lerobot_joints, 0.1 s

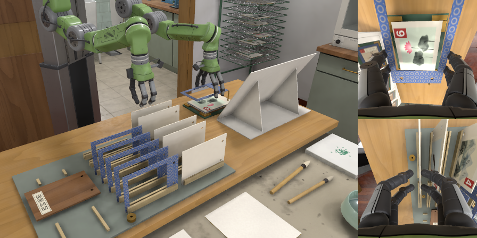R joints 16 -21 82 49 57 -140 70, 478 -297 161, 2 5 -100, 86 -50 -1, 15, tips 18 -15 147, 18 15 147, -18 15 146, -18 -15 147. L joints -14 24 36 37 37 -113 19, 619 60 89, 6 -1 -100, -84 53 -5, 119, tips 18 68 148, 18 -67 147, -18 -67 147, -18 67 147. Torso joints 815. Base. Camera 979 -1184 651, -33 81 -49, 92 39 2
{"right_j1.pos": 15.8, "right_j2.pos": -21.0, "right_j3.pos": 82.0, "right_j4.pos": 48.6, "right_j5.pos": 57.2, "right_j6.pos": -140.2, "right_j7.pos": 69.7, "right_grip.pos": 12, "right_thumb_x.pos": 18.5, "right_thumb_y.pos": -15.3, "right_thumb_z.pos": 146.7, "right_index_x.pos": 18.4, "right_index_y.pos": 15.3, "right_index_z.pos": 147.0, "right_middle_x.pos": -18.4, "right_middle_y.pos": 14.8, "right_middle_z.pos": 146.3, "right_ring_x.pos": -18.4, "right_ring_y.pos": -15.0, "right_ring_z.pos": 146.7, "left_j1.pos": -14.4, "left_j2.pos": 23.8, "left_j3.pos": 35.8, "left_j4.pos": 36.8, "left_j5.pos": 37.0, "left_j6.pos": -113.5, "left_j7.pos": 19.4, "left_grip.pos": 95, "left_thumb_x.pos": 18.5, "left_thumb_y.pos": 67.9, "left_thumb_z.pos": 147.7, "left_index_x.pos": 18.4, "left_index_y.pos": -67.3, "left_index_z.pos": 147.3, "left_middle_x.pos": -18.4, "left_middle_y.pos": -67.2, "left_middle_z.pos": 147.3, "left_ring_x.pos": -18.4, "left_ring_y.pos": 67.5, "left_ring_z.pos": 147.3, "t1.pos": 815.4, "forward.pos": 0.0, "left.pos": 0.0, "turn_left.pos": 0.0}

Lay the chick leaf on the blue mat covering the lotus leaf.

{"right_j1.pos": 16.4, "right_j2.pos": -21.1, "right_j3.pos": 80.1, "right_j4.pos": 52.0, "right_j5.pos": 53.7, "right_j6.pos": -140.1, "right_j7.pos": 67.1, "right_grip.pos": 12, "right_thumb_x.pos": 18.5, "right_thumb_y.pos": -15.0, "right_thumb_z.pos": 146.4, "right_index_x.pos": 18.4, "right_index_y.pos": 15.4, "right_index_z.pos": 146.3, "right_middle_x.pos": -18.4, "right_middle_y.pos": 15.1, "right_middle_z.pos": 146.4, "right_ring_x.pos": -18.4, "right_ring_y.pos": -14.6, "right_ring_z.pos": 146.6, "left_j1.pos": -14.5, "left_j2.pos": 29.9, "left_j3.pos": 32.9, "left_j4.pos": 30.7, "left_j5.pos": 37.1, "left_j6.pos": -113.9, "left_j7.pos": 21.6, "left_grip.pos": 83, "left_thumb_x.pos": 18.4, "left_thumb_y.pos": 49.1, "left_thumb_z.pos": 151.1, "left_index_x.pos": 18.4, "left_index_y.pos": -38.3, "left_index_z.pos": 151.4, "left_middle_x.pos": -18.4, "left_middle_y.pos": -39.0, "left_middle_z.pos": 151.6, "left_ring_x.pos": -18.4, "left_ring_y.pos": 38.8, "left_ring_z.pos": 151.1, "t1.pos": 813.8, "forward.pos": 0.0, "left.pos": -0.1, "turn_left.pos": 0.0}
